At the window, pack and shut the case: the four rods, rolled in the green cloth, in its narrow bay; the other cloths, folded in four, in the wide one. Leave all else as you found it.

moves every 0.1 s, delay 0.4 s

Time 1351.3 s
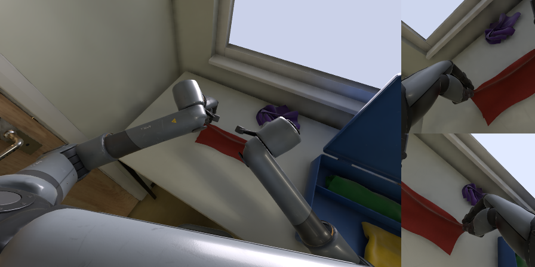C557 R555633324497600497550504586000t516538624i524551625m506551625r487547621e584619231 L510632351498600497449496414000t517461623i524449624m506451624r487452621e418601291 E510556

R505508508498500501500 L505507508
R505507508 L505507508499500500500
R505507508499500501500 L504508508498500501500
R505508508 L504508508
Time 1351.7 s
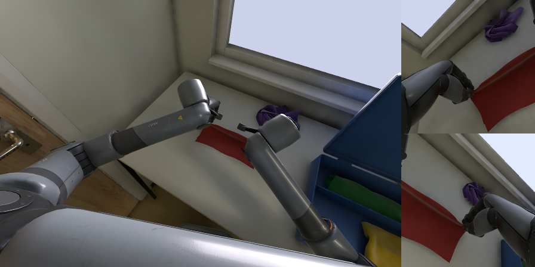C557 R556637327496600494550507586000t516538624i524551625m506551625r487547621e584619233 L512636355496600494449493414000t517461623i524449624m506451624r487452621e422601293 E510556

R505507508499500501500 L505507508499500501500
R505507508 L505507508
R504506508499500500500 L505506507499500500500
R504506507499500500500 L504505506499500500500
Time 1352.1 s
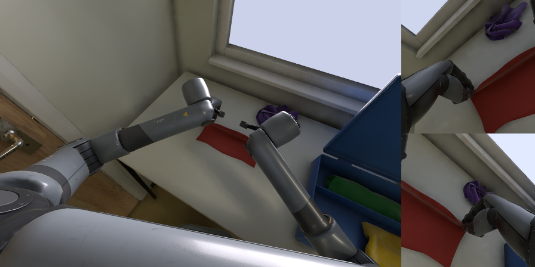C557 R559640330495600492550510586000t516538624i524551625m506551625r487547621e584619234 L514639358495600492449490414000t517461623i524449624m506451624r487452621e425601295 E510556

R503504505499500501500 L503504505
R502502503 L502503503500500501500
R501501502 L501501502
hold
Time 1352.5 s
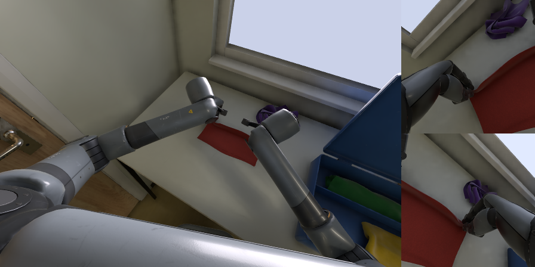C557 R560643334494599490550511586000t516538624i524551625m506551625r487547621e584619237 L516642361495599490449489415000t517461623i524449624m506451624r487452621e429600297 E510556

hold
hold
hold
hold
